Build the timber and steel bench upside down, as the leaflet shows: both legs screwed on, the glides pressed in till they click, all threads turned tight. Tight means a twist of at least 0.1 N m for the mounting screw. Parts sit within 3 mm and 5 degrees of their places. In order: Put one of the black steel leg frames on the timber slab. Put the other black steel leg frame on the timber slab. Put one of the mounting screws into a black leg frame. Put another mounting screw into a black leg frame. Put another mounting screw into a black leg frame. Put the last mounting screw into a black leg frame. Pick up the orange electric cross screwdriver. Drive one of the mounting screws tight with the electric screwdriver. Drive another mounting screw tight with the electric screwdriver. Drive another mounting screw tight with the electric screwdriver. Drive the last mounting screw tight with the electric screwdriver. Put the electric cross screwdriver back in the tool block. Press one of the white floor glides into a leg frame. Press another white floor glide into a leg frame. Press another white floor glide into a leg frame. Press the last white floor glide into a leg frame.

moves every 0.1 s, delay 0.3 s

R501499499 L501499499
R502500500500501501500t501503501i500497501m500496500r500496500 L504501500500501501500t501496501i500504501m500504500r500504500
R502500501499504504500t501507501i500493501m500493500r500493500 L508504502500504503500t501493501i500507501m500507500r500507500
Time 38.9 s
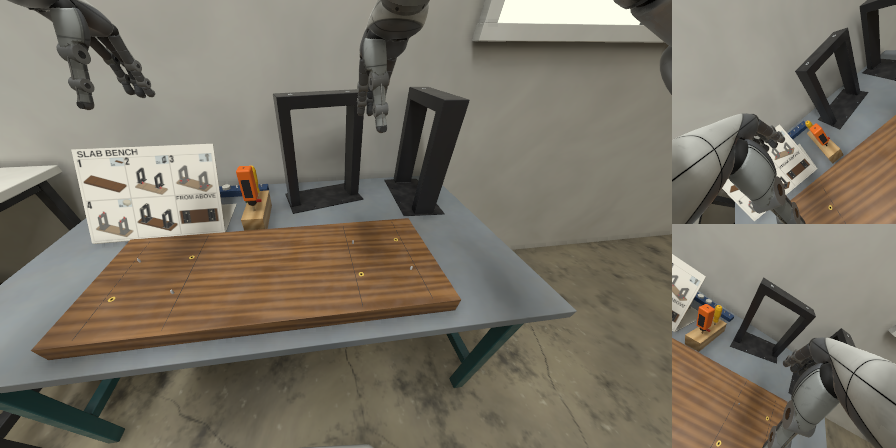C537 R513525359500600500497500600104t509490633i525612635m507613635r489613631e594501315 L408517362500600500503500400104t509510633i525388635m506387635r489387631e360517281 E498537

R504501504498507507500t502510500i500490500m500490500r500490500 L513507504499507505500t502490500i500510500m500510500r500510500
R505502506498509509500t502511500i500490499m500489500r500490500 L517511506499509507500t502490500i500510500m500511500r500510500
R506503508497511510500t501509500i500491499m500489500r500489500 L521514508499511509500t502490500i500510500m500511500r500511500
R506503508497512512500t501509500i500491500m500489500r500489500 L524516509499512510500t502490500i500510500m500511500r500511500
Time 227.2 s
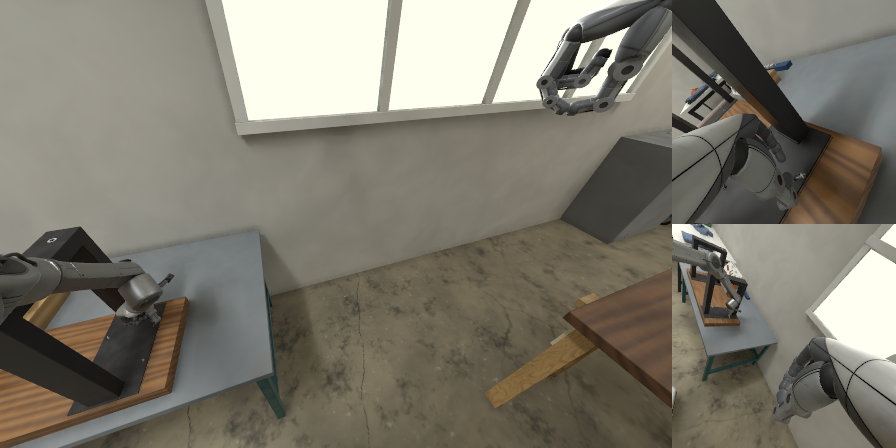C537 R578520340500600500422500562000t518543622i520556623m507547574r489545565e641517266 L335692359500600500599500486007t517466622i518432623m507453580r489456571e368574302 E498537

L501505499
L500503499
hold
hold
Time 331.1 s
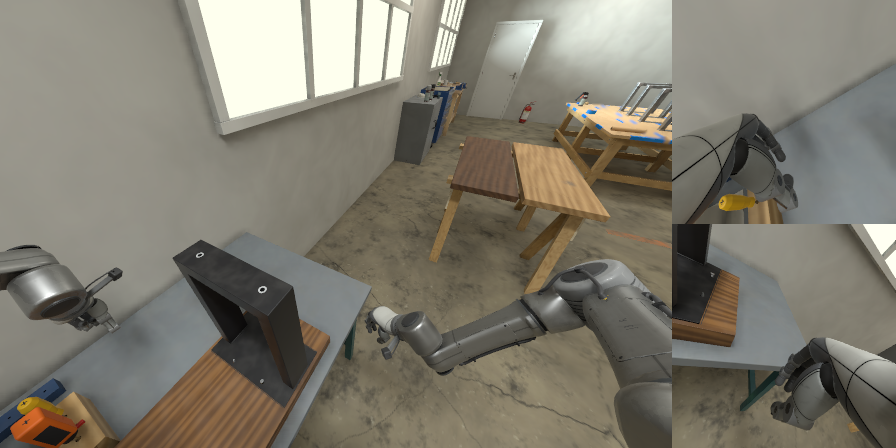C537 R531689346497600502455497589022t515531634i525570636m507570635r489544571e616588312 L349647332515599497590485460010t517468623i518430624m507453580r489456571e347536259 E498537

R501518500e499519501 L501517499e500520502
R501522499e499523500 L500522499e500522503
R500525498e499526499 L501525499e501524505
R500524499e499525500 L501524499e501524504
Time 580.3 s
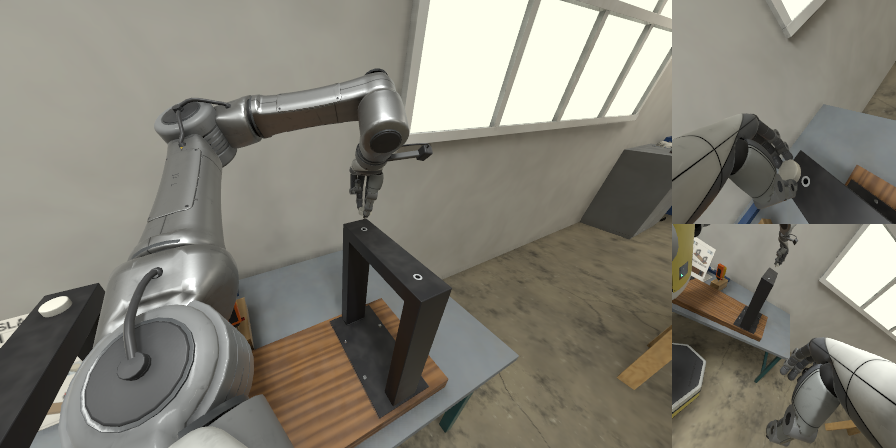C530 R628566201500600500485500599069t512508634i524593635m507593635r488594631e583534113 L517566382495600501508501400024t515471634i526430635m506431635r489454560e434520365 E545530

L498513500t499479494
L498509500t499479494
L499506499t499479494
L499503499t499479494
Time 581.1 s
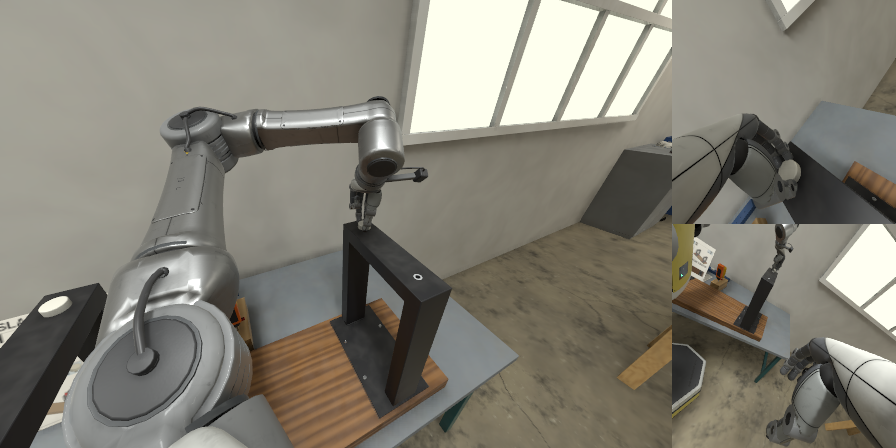C530 R628566201500600500485500599069t512508634i524593635m507593635r488594631e583534113 L516575382495600501508501400024t515471634i526430635m506431635r489454560e434523366 E545530

Lt499495499i500503499m500502499
Lt500501500i500499500m500499500
hold
Li500499500m500499500
Lt500501500i500499500m500499500
Lt500503500i500497500m500497500
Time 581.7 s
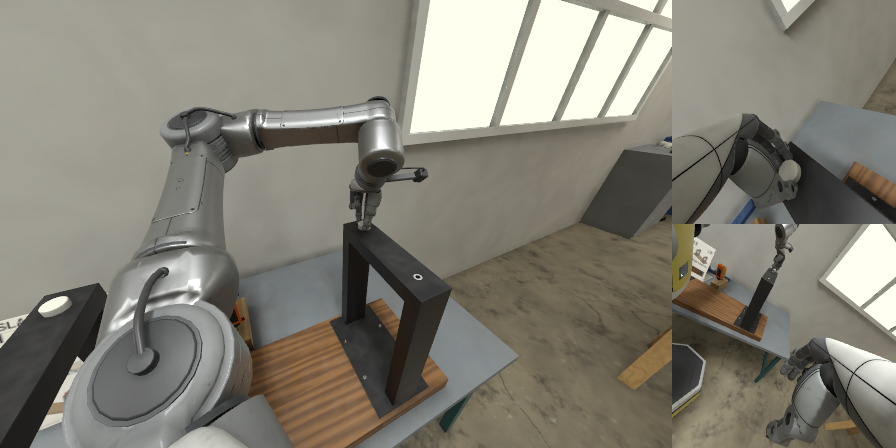C530 R628566201500600500485500599069t512508634i524593635m507593635r488594631e583534113 L517575382495600501508501400028t515473634i526429635m506430635r489454560e434523366 E545530

Lt499507500i500493500m500492500r500501503
Lt499507500i500492500m500491500r500501506
Lt499504500r500501507
Lm501497500r500501506
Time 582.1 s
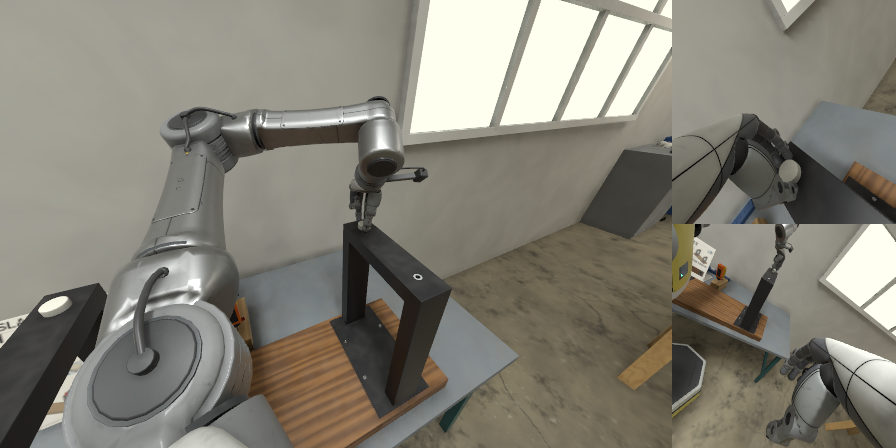C530 R628566201500600500485500599069t512508634i524593635m507593635r488594631e583534113 L517575382495600501508501400032t514475634i526426635m506427635r489454560e434523366 E545530

Li500499500r500501505
Lr500501504
hold
L499498500
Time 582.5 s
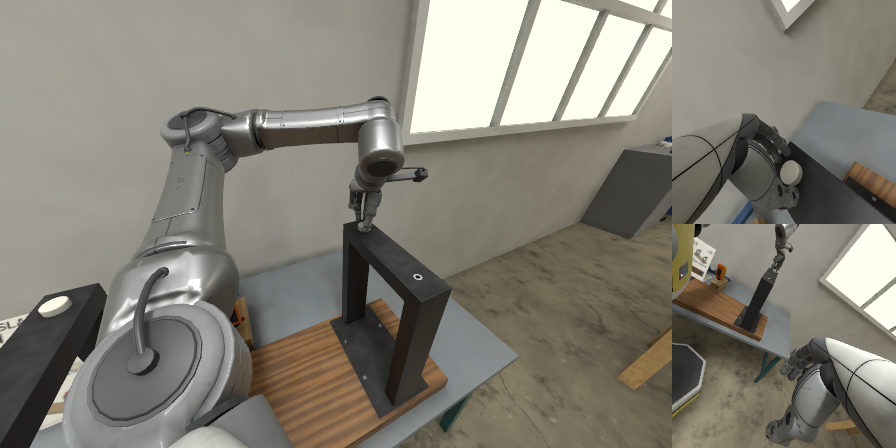C530 R628566201500600500485500599069t512508634i524593635m507593635r488594631e583534113 L517575382495600501508501400045t514480634i526419635m507419636r489455568e434523366 E545530

L499493500
L498488501
L498490505
L499496510
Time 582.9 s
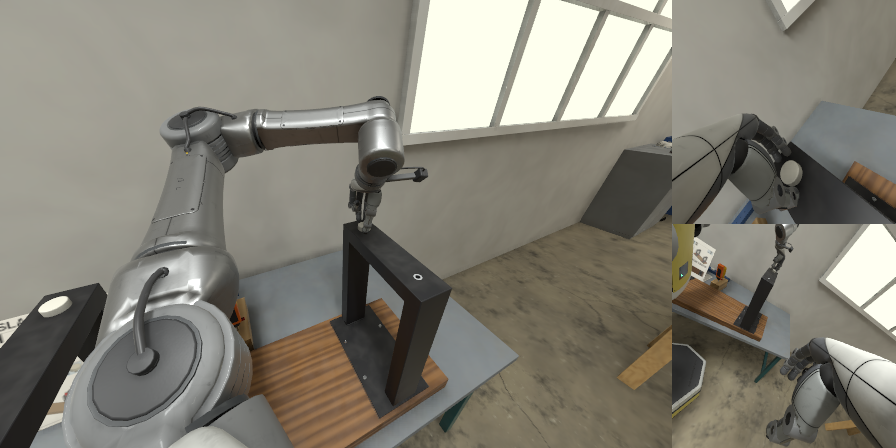C530 R628566201500600500485500599069t512508634i524593635m507593635r488594631e583534113 L517574382495600501508501400045t514480634i526419635m507419636r489456571e434523366 E545530

L499500515
L499502516
L499502511
L499502505
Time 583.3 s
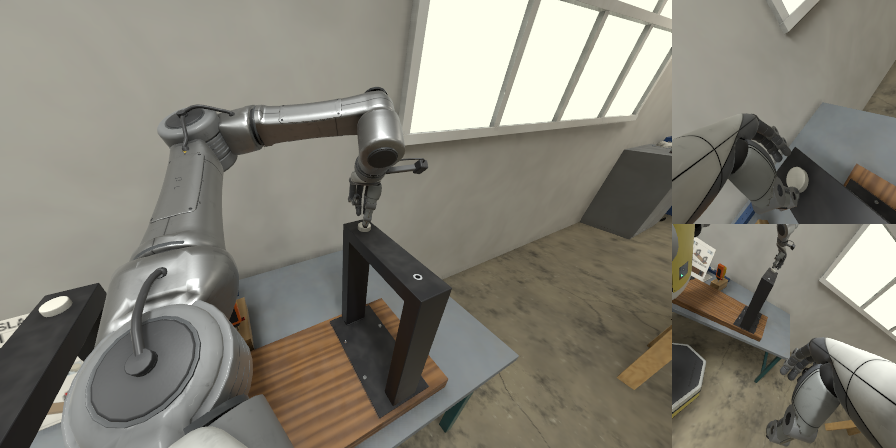C530 R628566201500600500485500599069t512508634i524593635m507593635r488594631e583534113 L517571386495600501508501400045t514480634i526419635m507419636r489456571e434523366 E545530

hold
hold
L499499500
hold
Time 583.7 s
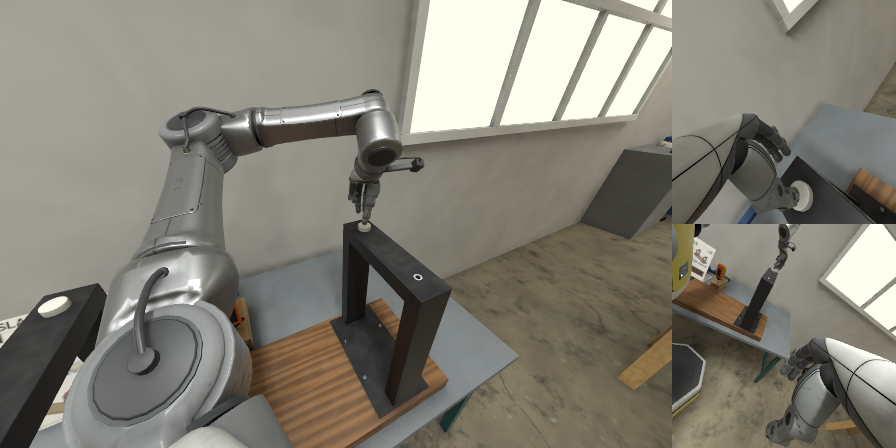C530 R628566201500600500485500599069t512508634i524593635m507593635r488594631e583534112 L517572389495600501508501400045t514480634i526419635m507419636r489456571e434523365 E545530

L499500500
L498502499
L498505499
L498506500
L498508500
L499509501
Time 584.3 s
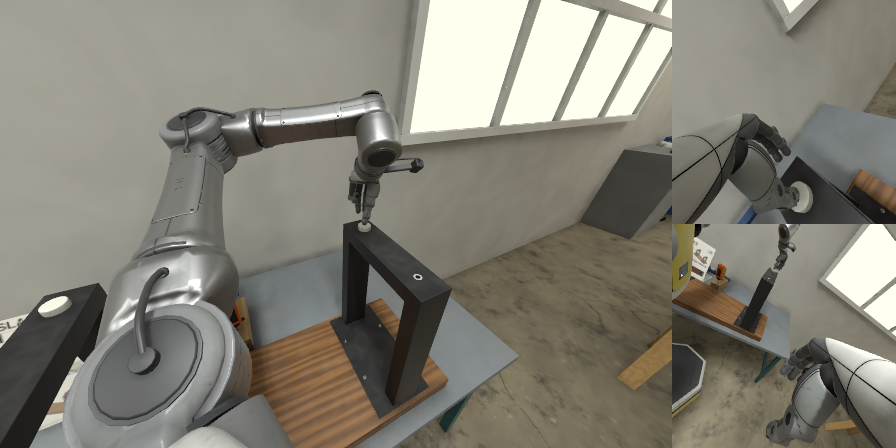C530 R628566201500600500485500599069t512508634i524593635m507593635r488594631e583534113 L517573390495600501508501400045t514480634i526419635m507419636r489456571e433523366 E545530

L498509501
L498510501
hold
Lt500501501
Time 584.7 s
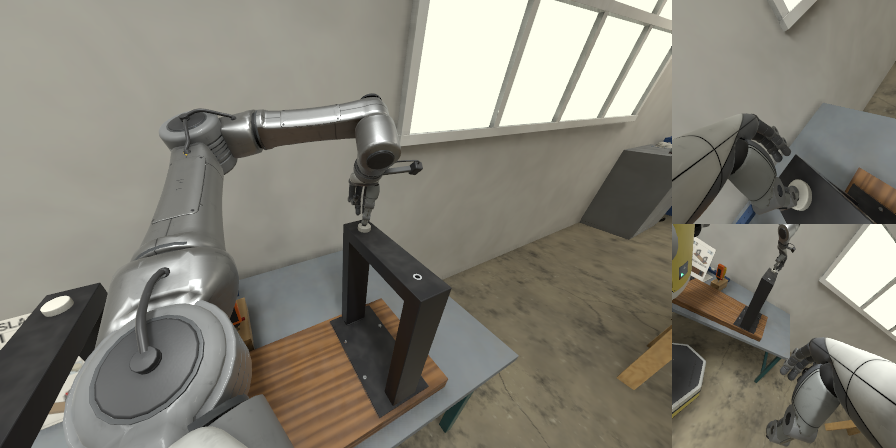C530 R628566202500600501485499599069t512508634i524593635m507593635r488594631e583534113 L517574390496600500508500400044t514479633i526419635m507419636r489456571e434524366 E545530

L498511502
Lt500502502
hold
hold
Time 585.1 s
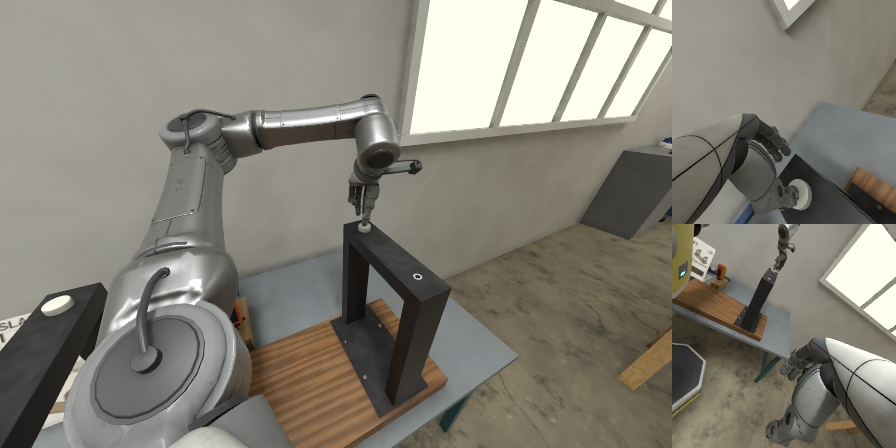C530 R628566202500600501485499599069t512508634i524593635m507593635r488594631e583534114 L517574390496600499508499400044t514479633i526419635m507419636r489456571e434524367 E545530

L498511501
hold
Lt499503501
L499500501500500500500t499504501i500499500m500499500
L499499501502500500500
L497496500503500500500t499504500m500499500
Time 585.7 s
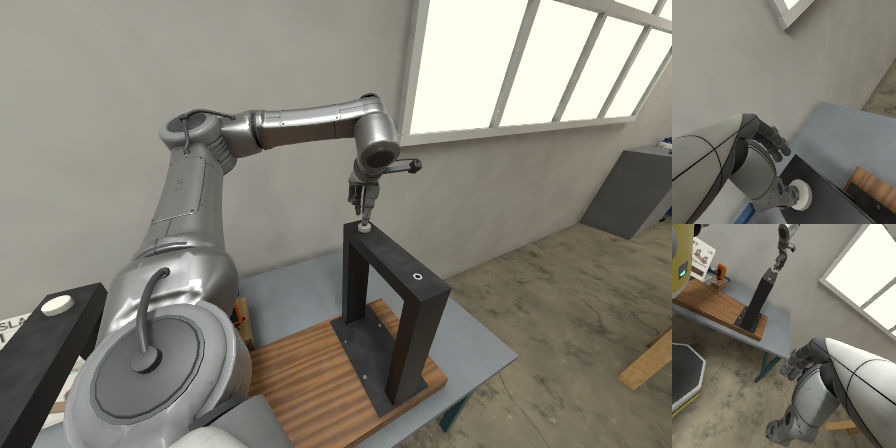C530 R628566202500600501485499599069t512508634i524593635m507593635r488594631e583534114 L517574390496600499508499400043t514479634i526419635m507419636r489456571e433524367 E545530

L490488500501498500500t500500499
L481482503500494500500t500499499
L466488509500488499500t500498499
L452499515501484499500
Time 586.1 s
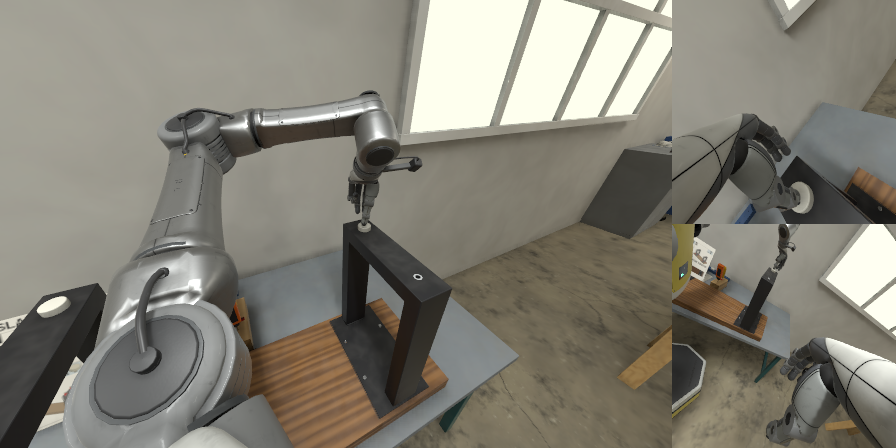C530 R628566201500600500485500599069t512508634i524593635m507593635r488594631e583534112 L515571390496600499509499400048t513483635i526418635m507418636r489456571e432523365 E545530

L446508518501482500500
L446514517501482500500
L448518515501483500500
L449520514500483501500
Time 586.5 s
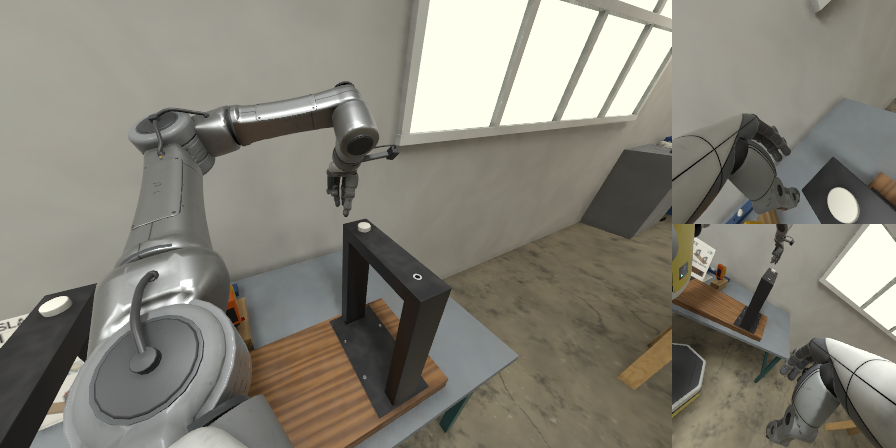C530 R628566201500600500485499599069t512508634i524593635m507593635r488594631e583534113 L498570396498600499530500405047t513481634i526418635m507418636r489456571e420524360 E545530

L450522514500483501500
L451525514501484500500
L451527513501484500500
L451527511501484500500
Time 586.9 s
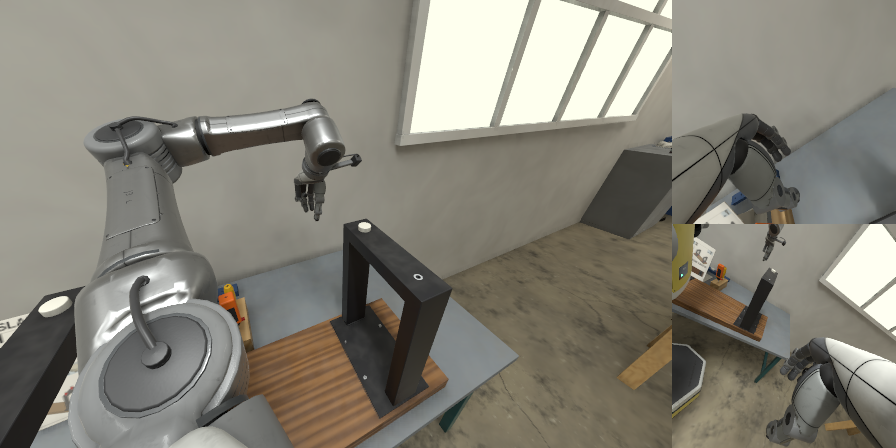C530 R628566201500600500485500599069t512508634i524593635m507593635r488594631e583534113 L476579402498600498553500415047t513481634i526418635m507418636r489456571e408527353 E545530

L452528511501485500500
L453529510501486500500
L453530510500486500500
L453531509500486500500
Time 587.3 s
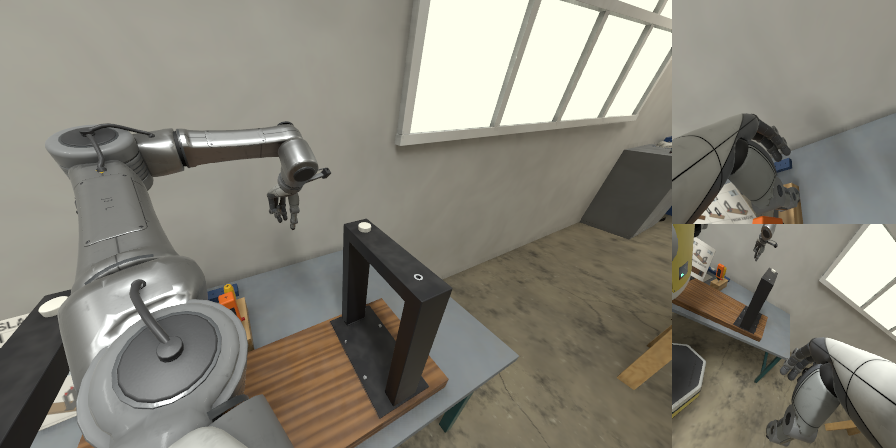C530 R628566201500600500485500599069t512508634i524593635m507593635r488594631e583534113 L455591408499600499571500430047t513481634i526418635m507418636r489456571e400528347 E545530

L454531508501486500500
L454531508501486500500
L454532507501487500500
L454532506501487500500
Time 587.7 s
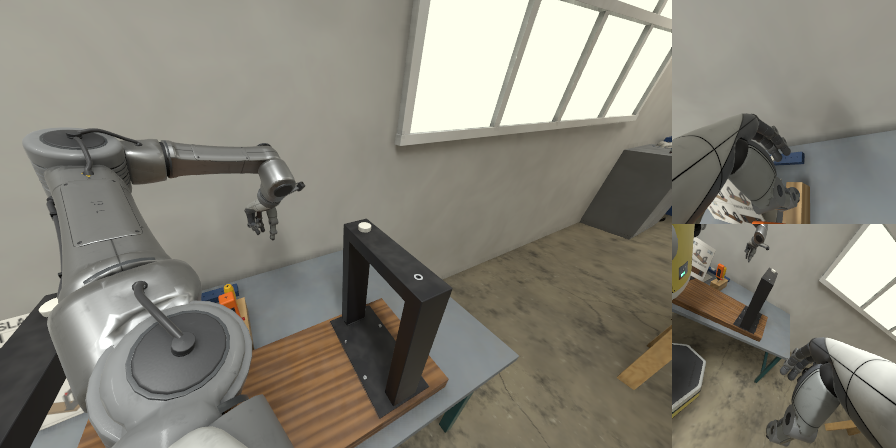C530 R628566201500600500485500599069t512508634i524593635m507593635r488594631e583534113 L436605412499600499584500446047t513481634i526418635m507418636r489456571e396528343 E545530

L454532505501487500500
L455532504501488500500
L455533503501488501500
L455533503501488501500
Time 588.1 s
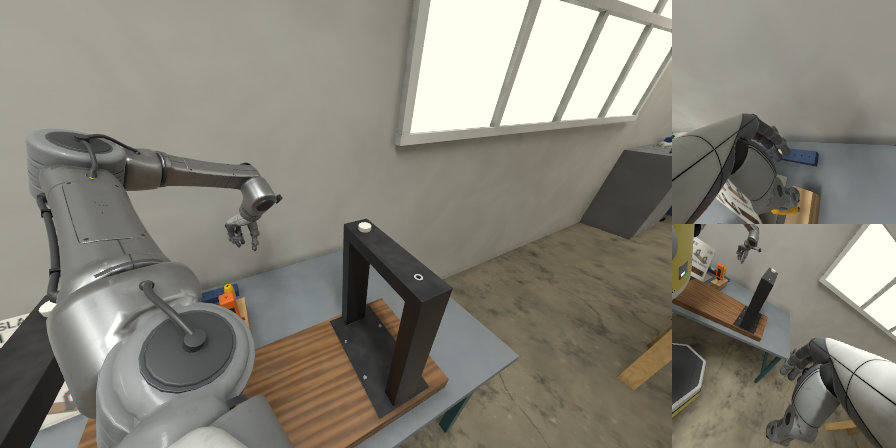C530 R628566201500600500485500599069t512508634i524593635m507593635r488594631e583534113 L416619416500600499593500464047t513481634i526418635m507418636r489456571e396529343 E545530

L454533502501489500500
L454532501501489500500
L455532500501489500500
L455532499501490500500
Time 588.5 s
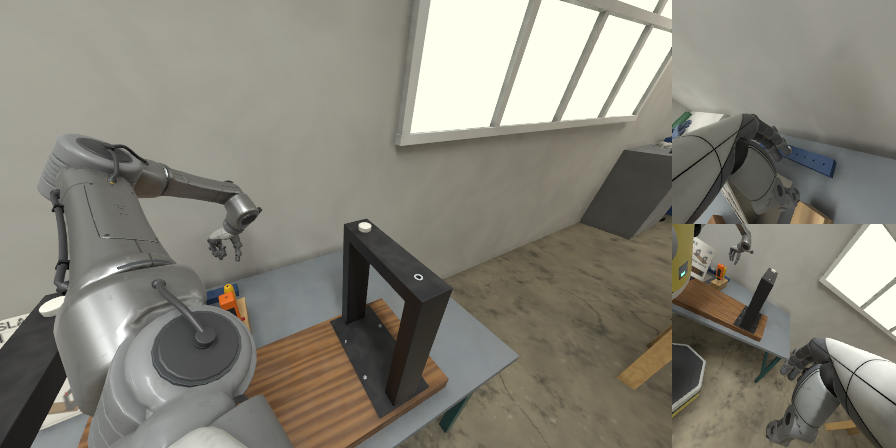C530 R628566201500600500485500599069t512508634i524593635m507593635r488594631e583534113 L397634417500600499598500481047t513481634i526418635m507418636r489456571e398533346 E545530

L454531497501491500500e511517515
L454531496501491500500e511520515
L455529496501491500500
L453530492500492501500
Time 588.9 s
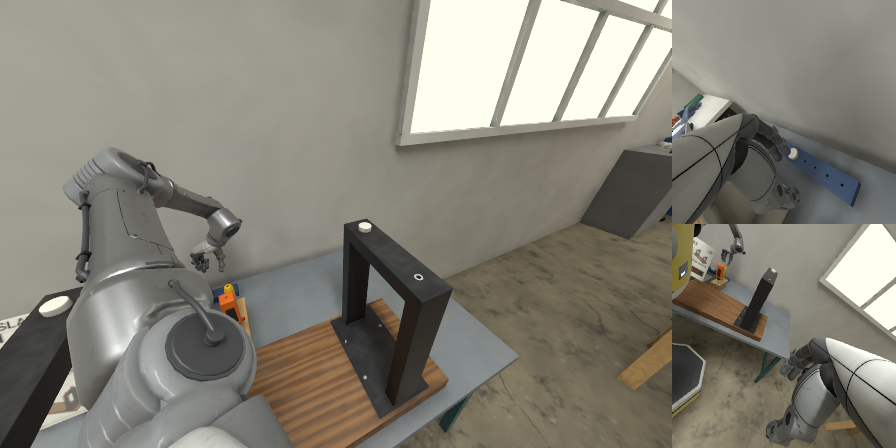C530 R628566201500600500485500599069t512508634i524593635m507593635r488594631e584534113 L377648417500600499600500496047t513481634i526418635m507418636r489456571e402540352 E545530

L459526493501494501500
L466521493501495500500
L475515494501496500500
L484510495
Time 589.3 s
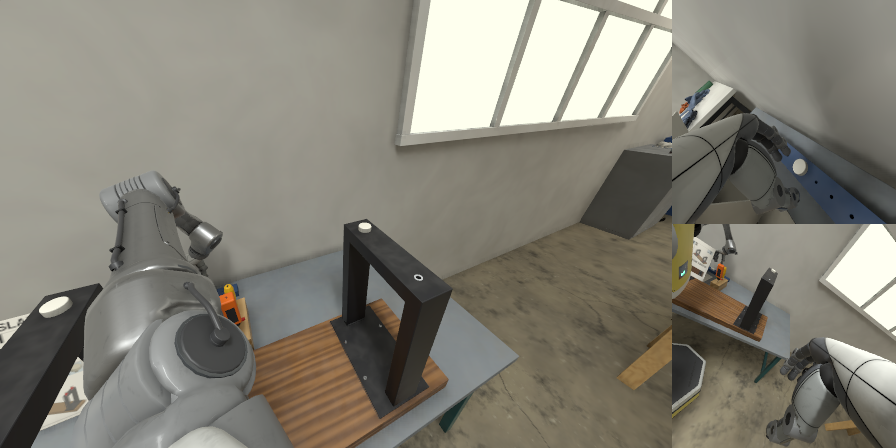C530 R628566201500600500485500599069t512508634i524593635m507593635r488594631e584534112 L358661415500600500600500508047t513481634i526418635m507418636r489456571e404552356 E545530

L492505497
L498501498500499500500
hold
hold
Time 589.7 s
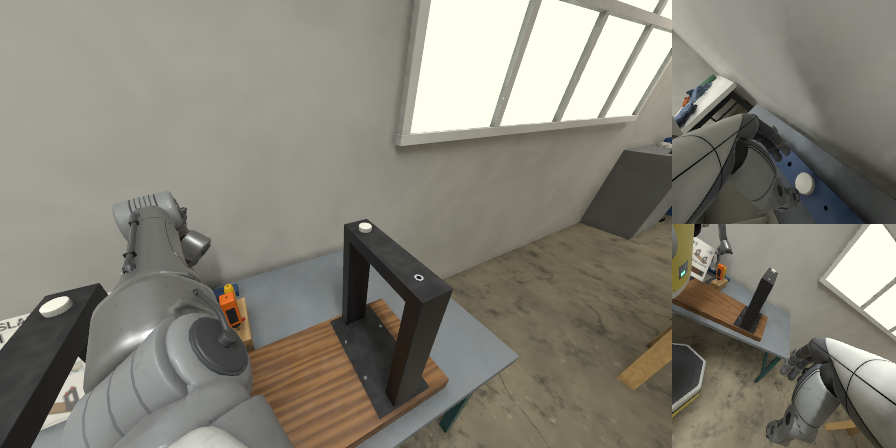C530 R628566202500600500485500599069t512508634i524593635m507593635r488594631e584534113 L350666414500600500599500512047t513481634i526418635m507418636r489456571e403559356 E545530

hold
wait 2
L501498498
hold
hold
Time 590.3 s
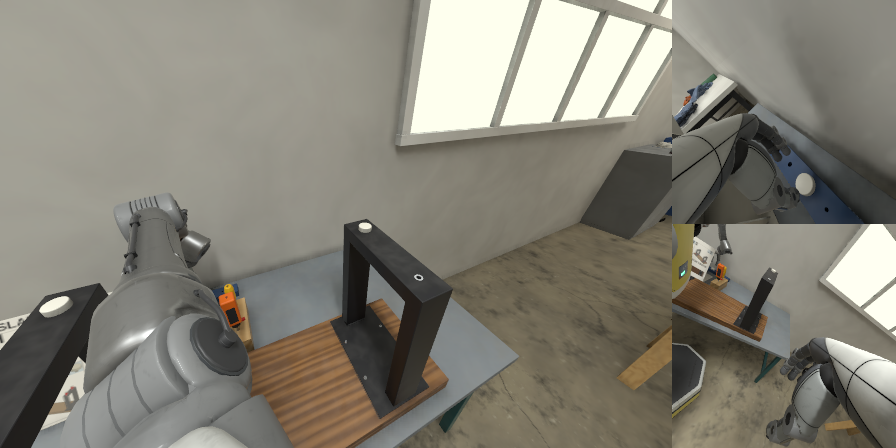C530 R628566201500600500485500599069t512508634i524593635m507593635r488594631e584534113 L350666414500600500599500513047t513481634i526418635m507418636r489456571e403560356 E545530

hold
L500506499500501501500
L500513499
L501520499500501501500
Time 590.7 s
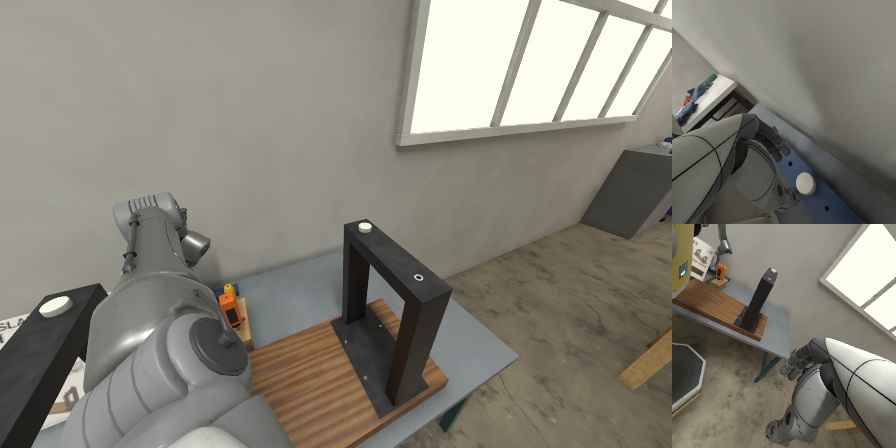C530 R628566202500600500485500599069t512508634i524593635m507593635r488594631e584534113 L350666414500600500599500513047t513481634i526418635m507418636r489456571e403559356 E545530

L501524499499502501500
L500522499
L500518499
L500512499
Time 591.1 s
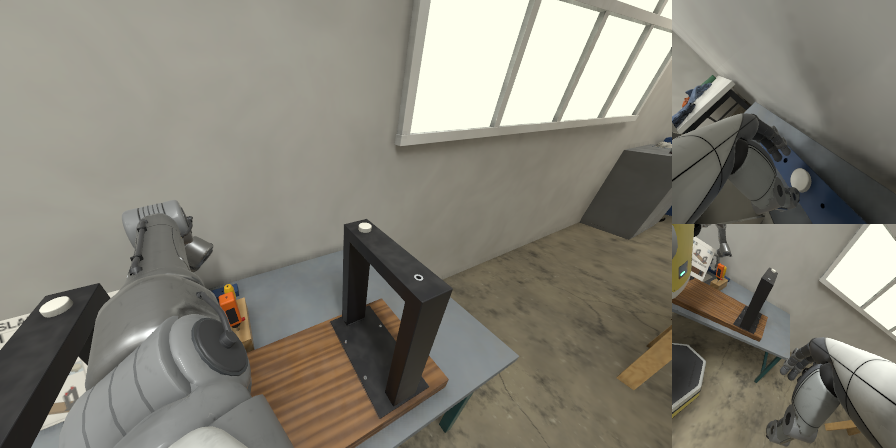C530 R628566202500600500485500599069t512508634i524593635m507593635r488594631e584534113 L351674414499600499599501510047t513481634i526418635m507418636r489456571e405567357 E545530

L500507499
L499502499
hold
hold
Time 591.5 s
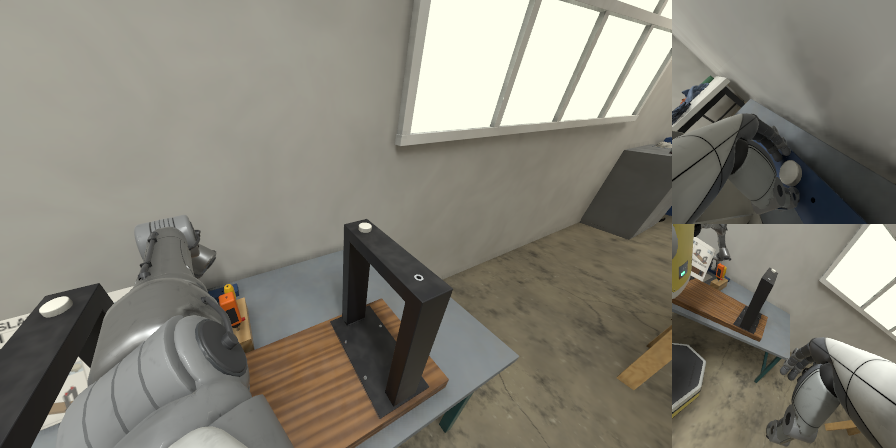C530 R628566201500600500485500599069t512508634i524593635m507593635r488594631e584534113 L350680414499600499599502510047t513481634i526418635m507418636r489456571e406574357 E545530

hold
Lt500497500i500503500m500504500
Lt501495500i500505500m500506500
hold
Li500505500m500506500
Lt501496500i500505500m500506500
